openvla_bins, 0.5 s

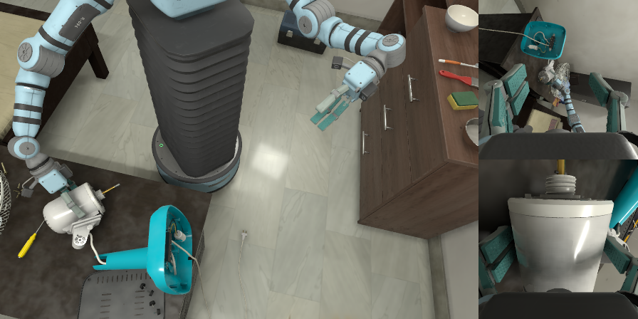R -488 145 920, 37 77 53, 53 29 -80, 117. L 197 -107 725, -74 68 0, -20 -22 -96, 88. Camera 966, 9 -47 -88

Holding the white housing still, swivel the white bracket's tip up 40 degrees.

131 108 112 160 99 157 248 128 128 128 128 128 128 187
